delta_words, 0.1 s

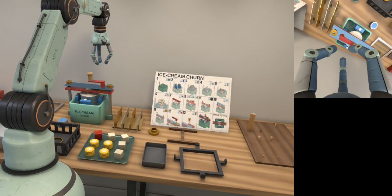R -220 345 1277, 1 100 0, -99 1 15, 33, tips 0 -25 146, 21 12 147, -21 12 147. Base. Camera 679, 2 39 92, 100 -5 0

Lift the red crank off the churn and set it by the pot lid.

R right 3 down 23 away 1 open 1t500500501i500500500m500500500 B500500500
